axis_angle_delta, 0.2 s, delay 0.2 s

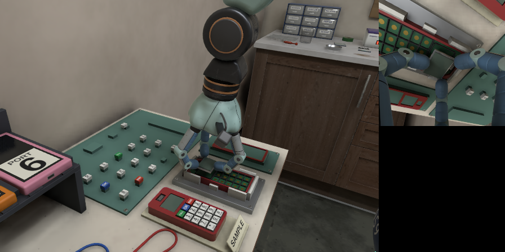R 383 1 30, 8 -1 -100, 99 -7 8, 36, tips 0 -26 132, 23 13 133, -23 13 133. Base. Camera 252 431 345, 33 -82 -46, -92 -40 6

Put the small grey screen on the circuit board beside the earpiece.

position: 0.0 0.0 -0.5; rotation: 0.55 0.83 -0.10 0.1; gripper: 2.1; thumb: 0.0 0.4 -0.2; index: -0.6 -0.3 -0.3; middle: 0.6 -0.3 -0.3
base: 0.0 0.0 0.0
